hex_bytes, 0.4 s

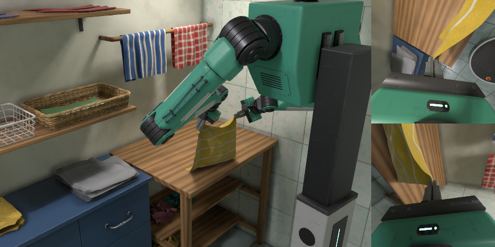R 247 626 1619, -56 55 62, -36 -83 41, 2. L 57 623 1478, -34 88 32, 76 46 -46, 2. Base. Camera 894, 0 38 92, 100 0 0

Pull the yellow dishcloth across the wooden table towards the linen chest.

9128CC5B097987D7AFFFF65391D52FA4B833948FD0800800800
